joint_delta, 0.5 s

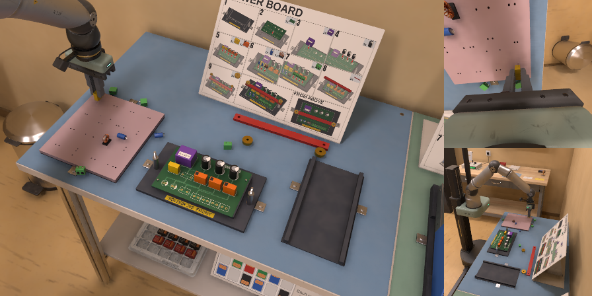R joints 14 41 16 89 -14 52 7, 615 -22 36, 0 0 -100, 0 100 0, 11. Torso joints 503. Base. Camera -4 -616 760, 61 22 -76, 40 -91 6

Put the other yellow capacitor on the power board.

R539441454534551512599489
